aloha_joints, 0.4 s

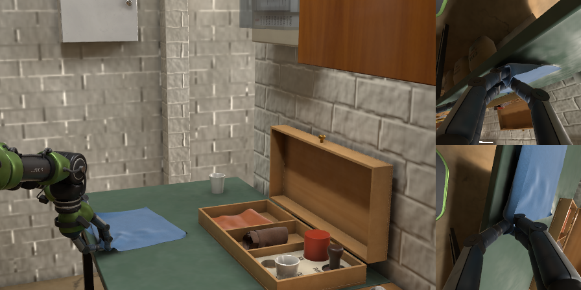R joints -49 -24 101 0 -77 24, 299 -23 25, 59 27 -76, 69 32 65, 0, tips 0 -5 145, 12 2 148, -12 0 147. L joints -48 -41 95 -85 -58 -20, 290 189 30, 63 -24 -74, 64 71 30, 0, tips 0 -1 144, 12 -3 148, -12 -3 147. Torso joints 772. Base. Camera 93 -1365 586, 35 91 -23, 93 -36 0
[-0.839, -0.714, 1.657, -1.488, -1.004, -0.353, 0.00, 0.000, -0.001, 0.144, 0.012, -0.003, 0.148, -0.012, -0.003, 0.147, -0.859, -0.412, 1.755, 0.001, -1.335, 0.424, 0.00, 0.000, -0.005, 0.145, 0.012, 0.002, 0.148, -0.012, 0.000, 0.147, 0.772, 0.000, 0.000, 0.000]

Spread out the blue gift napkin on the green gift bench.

[-0.896, -0.713, 1.650, -1.458, -1.063, -0.350, 0.00, 0.000, -0.020, 0.131, 0.012, 0.018, 0.136, -0.012, 0.015, 0.137, -0.862, -0.416, 1.754, 0.002, -1.335, 0.425, 0.00, 0.000, 0.018, 0.131, 0.012, -0.018, 0.135, -0.012, -0.019, 0.136, 0.772, 0.000, 0.000, 0.000]
